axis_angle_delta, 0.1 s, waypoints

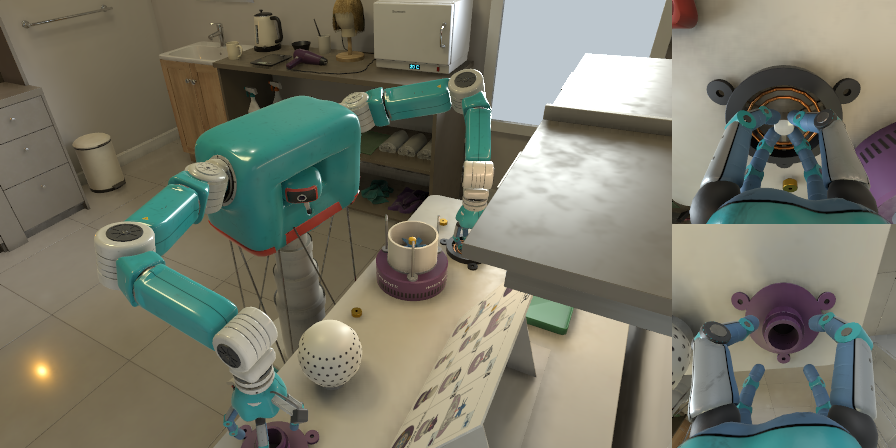R 511 -514 76, 0 0 -100, -64 -77 0, 74, tips 0 -43 123, 43 0 123, 0 44 123, -43 0 123. L 483 214 16, 0 -1 -100, 77 -64 1, 16, tips 0 15 123, 15 0 123, 0 -15 123, -15 0 123. Base. Camera 945 -754 783, -59 59 -55, 74 67 -6

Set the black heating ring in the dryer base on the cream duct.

right position: -0.1 -0.1 0.1; rotation: 0.48 0.86 0.18 0.3; gripper: 7.3; thumb: 0.0 0.0 0.0; index: 0.0 0.0 0.0; middle: 0.0 0.1 0.0; ring: 0.0 0.0 0.0
left position: 0.0 0.0 1.2; rotation: -0.69 -0.73 0.03 0.1; gripper: 0.2; thumb: 0.0 -1.2 -0.6; index: -1.8 0.0 -1.0; middle: 0.0 1.9 -1.0; ring: 2.1 0.0 -1.2
base: 0.0 0.0 0.0
